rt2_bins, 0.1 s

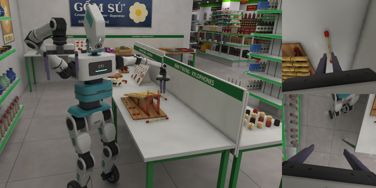R 419 -429 447, 0 0 -100, 50 87 0, 128. L 149 725 53, 30 -31 -90, 46 88 -15, 19. Base. Camera 1503 -956 739, -67 68 -31, 71 71 2

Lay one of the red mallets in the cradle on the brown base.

0 128 128 128 128 128 128 0 129 127 125 127 130 130 216 128 128 128
